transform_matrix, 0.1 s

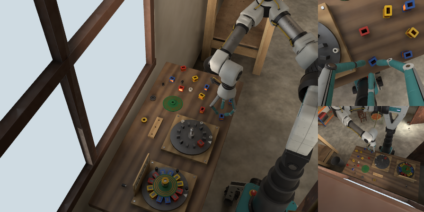R 373 -121 68, 4 -7 -100, -70 -71 3, 32, tips 0 -22 199, 19 11 199, -20 11 199. Base. Camera 148 951 1386, 30 -56 -77, -89 -46 0
matrix: 0.712 -0.701 0.036 0.373 -0.698 -0.713 -0.074 -0.121 0.078 0.028 -0.997 0.068; gripper: 0.032; thumb: 0.000 -0.022 0.199; index: 0.019 0.011 0.199; middle: -0.020 0.011 0.199
base: 0.000 0.000 0.000

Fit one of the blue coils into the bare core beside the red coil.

matrix: 0.759 -0.651 0.027 0.372 -0.647 -0.758 -0.079 -0.132 0.072 0.043 -0.996 0.047; thumb: 0.000 -0.022 0.200; middle: -0.019 0.011 0.199
